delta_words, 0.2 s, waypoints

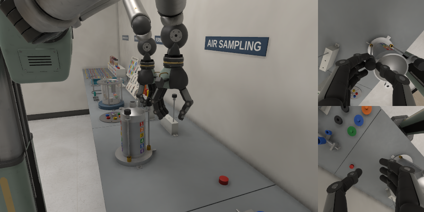R 45 231 612, 1 100 0, -91 1 41, 42, tips 0 -31 145, 23 29 147, 0 29 147, -23 28 146. L -43 274 859, 2 100 0, -68 1 -73, 22, tips 0 19 145, 23 -12 145, 0 -20 147, -23 -14 145. Base. Camera 527, 1 32 95, 100 -2 0

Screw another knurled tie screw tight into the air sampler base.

R right 0 open 1t500500500i500500500m500500500r500500500 L right 0 cw 19 close 3i500500500m500500500r500500500 B500500500
